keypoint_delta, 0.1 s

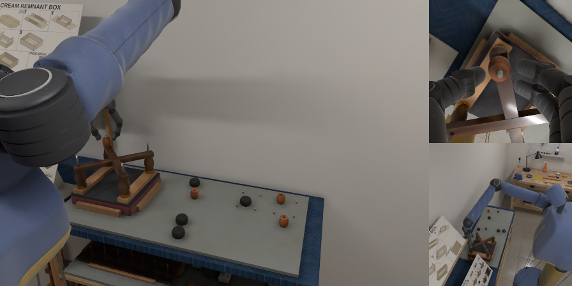R -441 579 1342, 2 100 1, 98 -2 21, 38, tips 0 -31 176, 15 30 178, -15 30 178. Base. Camera 801, 0 41 91, 100 -1 0

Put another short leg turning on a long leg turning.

R531470488504499500495499498t500500500i500500500m500500500 B500500500
